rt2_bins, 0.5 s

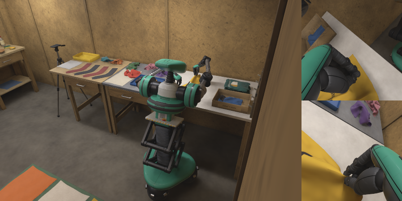R 706 -38 124, 0 1 -100, 27 96 1, 0, tips 16 40 124, 23 51 126, 4 49 126, -12 47 121, -28 49 109. L 380 55 128, -1 -1 -100, 27 96 -2, 0, tips 14 -47 122, 23 -50 126, 4 -50 125, -12 -50 122, -28 -53 109. Base. Camera -1395 -652 1164, 74 42 -53, 46 -89 -5

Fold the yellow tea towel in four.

0 126 127 158 128 128 128 255 128 128 128 128 128 128 128 128 128 128 128 128 128 128 128 124 129 158 128 128 128 255 127 135 130 128 124 130 128 126 128 128 128 128 128 128 128 128 128 128
